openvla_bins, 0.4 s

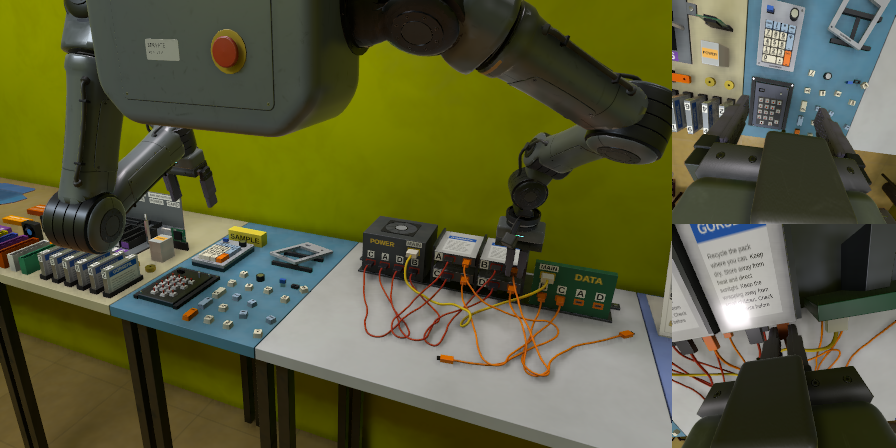R 404 103 1110, 6 85 53, 92 16 -37, 13. L -338 -63 1165, 9 82 57, 91 16 -37, 94. Base. Camera 593, 1 -93 -36

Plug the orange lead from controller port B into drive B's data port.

125 131 124 129 128 127 77 128 128 128 128 128 128 255 128 128 128
